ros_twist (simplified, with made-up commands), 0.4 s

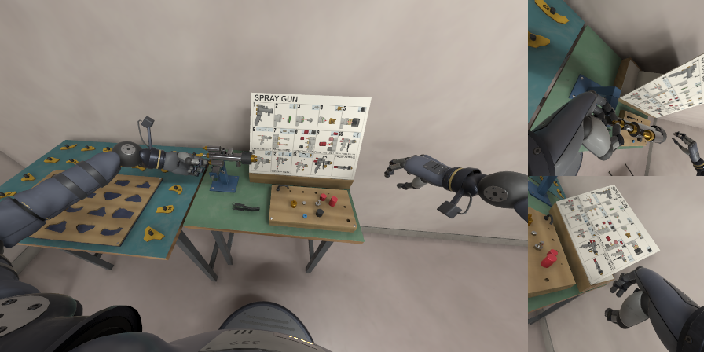R 546 -361 972, 41 1 -91, 72 61 33, 30, tips 15 24 125, 24 69 126, 6 69 125, -10 40 66, -22 39 59. L 528 239 986, -6 -99 -10, -70 -3 71, 0, tips 17 -36 107, 19 -55 108, 6 -45 64, -10 -42 58, -22 -41 53. Base. Camera 129 10 1393, 67 8 -74, 12 -99 0

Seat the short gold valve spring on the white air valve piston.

right_twist: {linear: {x: 0.000, y: 0.000, z: 0.000}, angular: {x: 0.00, y: 0.00, z: 0.00}}
right_gripper: {position: 0.030}
right_thumb: {thumb_x: 0.000, thumb_y: 0.000, thumb_z: 0.000}
right_index: {index_x: 0.000, index_y: 0.000, index_z: 0.000}
right_middle: {middle_x: 0.000, middle_y: 0.000, middle_z: 0.000}
right_ring: {ring_x: 0.000, ring_y: 0.000, ring_z: 0.000}
right_little: {little_x: 0.000, little_y: 0.000, little_z: 0.000}
left_twist: {linear: {x: 0.006, y: 0.001, z: -0.001}, angular: {x: -0.02, y: 0.27, z: -0.01}}
left_gripper: {position: 0.000}
left_thumb: {thumb_x: 0.000, thumb_y: 0.000, thumb_z: 0.000}
left_index: {index_x: 0.000, index_y: 0.000, index_z: 0.000}
left_middle: {middle_x: 0.000, middle_y: 0.000, middle_z: 0.000}
left_ring: {ring_x: 0.000, ring_y: 0.000, ring_z: 0.000}
left_little: {little_x: 0.000, little_y: 0.000, little_z: 0.000}
cmd_vel: {linear: {x: 0.000, y: 0.000}, angular: {z: 0.000}}
